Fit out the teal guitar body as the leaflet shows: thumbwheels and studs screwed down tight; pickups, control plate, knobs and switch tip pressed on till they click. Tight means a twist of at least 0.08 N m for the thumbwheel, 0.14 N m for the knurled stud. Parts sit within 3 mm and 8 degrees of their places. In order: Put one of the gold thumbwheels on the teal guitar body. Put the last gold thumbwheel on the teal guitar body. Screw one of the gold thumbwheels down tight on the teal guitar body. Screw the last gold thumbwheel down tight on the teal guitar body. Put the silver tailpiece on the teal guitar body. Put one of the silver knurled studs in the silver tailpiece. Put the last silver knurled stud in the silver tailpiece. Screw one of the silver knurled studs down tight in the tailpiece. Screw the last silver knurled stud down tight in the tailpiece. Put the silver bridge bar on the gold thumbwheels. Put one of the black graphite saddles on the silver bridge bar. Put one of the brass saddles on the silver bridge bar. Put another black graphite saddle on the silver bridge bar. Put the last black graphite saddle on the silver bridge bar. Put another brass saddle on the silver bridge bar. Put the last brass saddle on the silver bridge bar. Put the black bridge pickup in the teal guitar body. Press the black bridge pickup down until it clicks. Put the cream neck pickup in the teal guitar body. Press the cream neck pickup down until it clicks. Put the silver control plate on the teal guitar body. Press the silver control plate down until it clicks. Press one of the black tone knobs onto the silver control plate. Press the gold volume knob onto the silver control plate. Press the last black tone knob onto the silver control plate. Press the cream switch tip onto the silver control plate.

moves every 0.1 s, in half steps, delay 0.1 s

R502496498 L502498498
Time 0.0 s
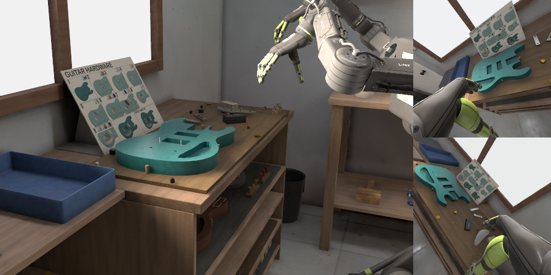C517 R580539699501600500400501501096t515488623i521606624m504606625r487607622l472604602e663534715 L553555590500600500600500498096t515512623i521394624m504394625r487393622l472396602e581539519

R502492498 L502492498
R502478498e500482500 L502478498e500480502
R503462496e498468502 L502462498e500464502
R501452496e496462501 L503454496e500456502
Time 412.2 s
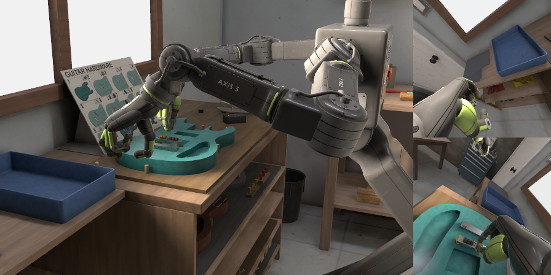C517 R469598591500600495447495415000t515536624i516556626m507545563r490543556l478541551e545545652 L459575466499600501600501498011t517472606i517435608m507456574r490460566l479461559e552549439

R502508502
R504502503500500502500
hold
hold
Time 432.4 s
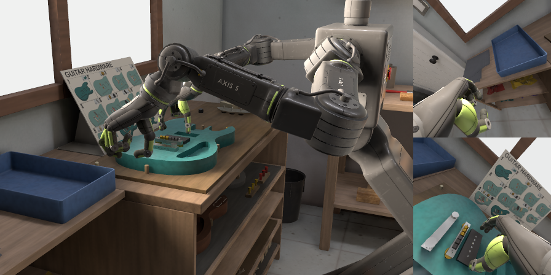C517 R475596604500600500409501541085t515497625i523596626m507597626r490540563l479539557e546541656 L459575466500600501600501498011t517472606i517435608m507456574r490460566l479461559e552549439

R538468610500510500500r500500502e552476577 Le500504500
R542486629500510500500r500500502l500500502e564486583
R544498629498510498500r500500502e574498580
R542494629498512500500l500500501e579498573
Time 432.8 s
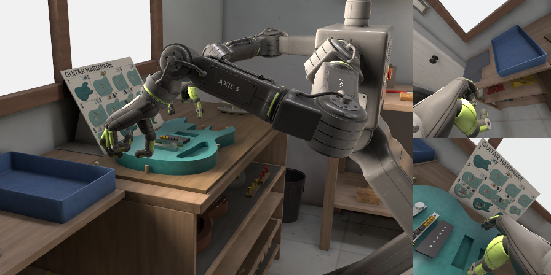C517 R484593630500600499412501548092t515493624i523600625m507601625r490540565l479539559e560538673 L459575466499600501600501498011t517472606i517435608m507456574r490460566l479461559e552549439

R542496629500512500500e578496563
R542500629500510498500e580498555
R542500629500510500500e582494549
R541498630502512500500
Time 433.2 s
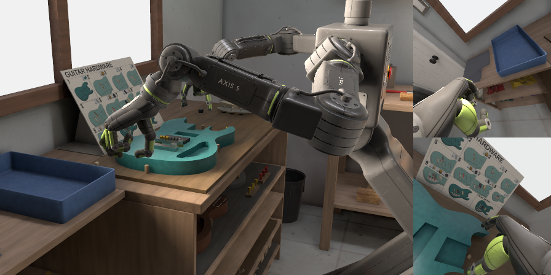C517 R492592658500600499416501555092t515493624i523600625m507601625r490540566l478539559e578537686 L459575466499600501600501498011t517472606i517435608m507456574r490460566l479461559e552549439

R543498631502512500500
R542496629500512500500
R542500629500512500500e566494521
R542498629500512500500
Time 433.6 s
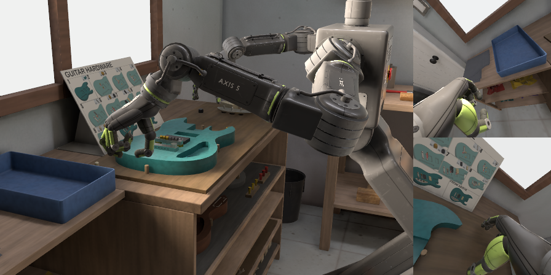C517 R501593685501600499422501562092t515493624i523600625m507601625r490540566l478539559e594537692 L459575466499600501600501498011t517472606i517435608m507456574r490460566l479461559e552549439

R543498631500512500500
R543500631500512500500
R541498630500510502500
R542498629502510502500
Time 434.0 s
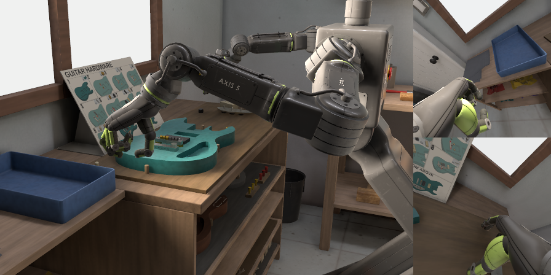C517 R510592714501600499427501569092t515493624i523600625m507601625r490540566l478539559e605537694 L459575466499600501600501498011t517472606i517435608m507456574r490460566l479461559e552549439

R542498629502512500500e516496502
R540498628500512500500e500496500
R540502626500512500500e488504498
R539520618502510500500e478512497
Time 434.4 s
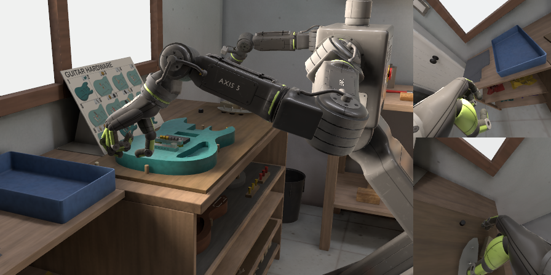C517 R519593742501600499433501575093t515493624i523601625m507601625r490540566l478539559e605537694 L460575466499600501600501498011t517472606i517435608m507456574r490460566l479461559e552549439

R533536605502510500500e469516492
R523548572
R511546538502504500500
R504536515
